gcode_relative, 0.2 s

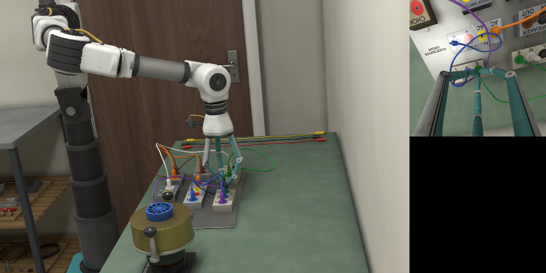R 509 -535 58, 0 0 -100, 80 60 0, 3, tips 0 -5 199, 9 6 199, -7 4 198. Base. Camera 516 -1955 664, -3 95 -31, 99 0 -11

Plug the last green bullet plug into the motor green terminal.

G91 G1 X0.0 Y0.1 Z3.5 A0.0 B0.0 C0.0 S1.1
M100 (thumb) 0.0 -16.7 4.3
M100 (index) 16.7 9.7 6.2
M100 (middle) -17.5 9.9 6.2
